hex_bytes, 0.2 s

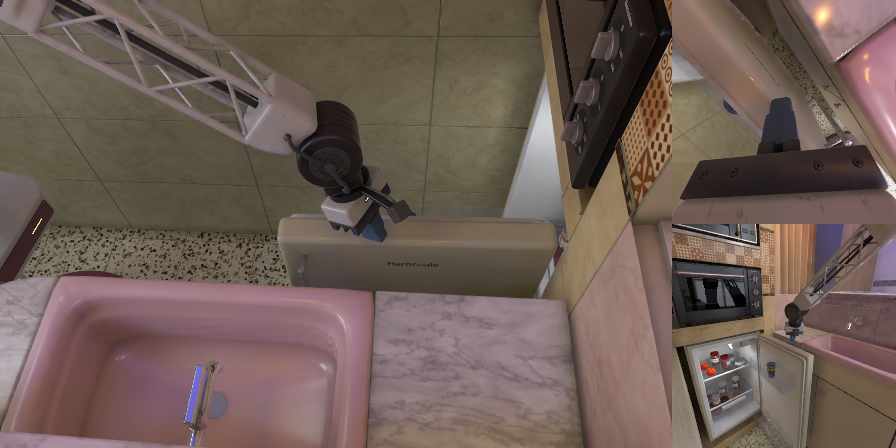R 0 821 503, 31 93 -21, -55 -1 -84, 0. Camera 1011, -6 84 53, 100 7 0

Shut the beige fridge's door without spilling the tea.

81290C8B787C7C76E6FFF
